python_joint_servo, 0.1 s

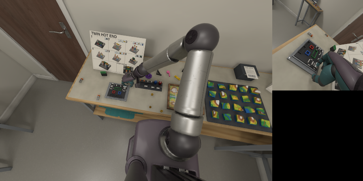R joints 0 55 31 105 41 16 -111, 428 287 45, 0 0 -100, 3 100 0, 17, tips 15 24 124, 15 69 125, 7 43 74, -10 40 66, -22 39 60. Torso joints 775. Base. Camera 5 163 792, 46 7 -88, 14 -99 0
arm.servo_j([0.004, 0.958, 0.539, 1.833, 0.715, 0.276, -1.942])
arm.gripper.move(0.017)
arm.move_thumb(0.015, 0.024, 0.124)
arm.move_index(0.015, 0.069, 0.125)
arm.move_middle(0.007, 0.043, 0.074)
arm.move_ring(-0.010, 0.040, 0.066)
arm.move_little(-0.022, 0.039, 0.060)
torso.move(0.775)
base.move(0.000, 0.000, 0.000)

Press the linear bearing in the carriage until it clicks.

arm.servo_j([0.004, 0.996, 0.538, 1.823, 0.708, 0.255, -1.955])
arm.move_index(0.015, 0.070, 0.126)
arm.move_middle(0.006, 0.044, 0.073)
arm.move_little(-0.021, 0.039, 0.060)
